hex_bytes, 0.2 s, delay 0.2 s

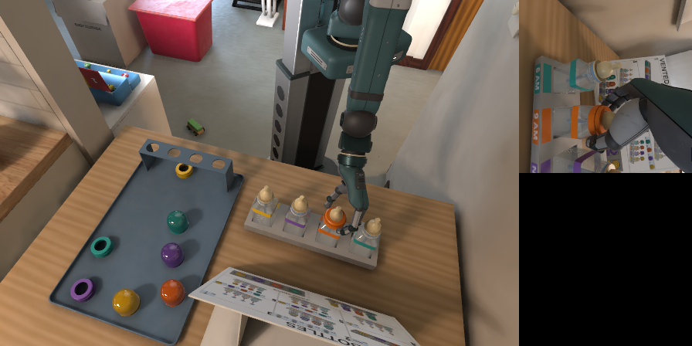R 200 683 381, -39 91 -16, 36 -1 -93, 58, tips 15 11 125, 21 83 125, 4 84 125. Base. Camera 812, 1 80 60, 100 -2 0

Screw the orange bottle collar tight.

7F580B8138CD9E19A67D880080080080080080080D825801800800800
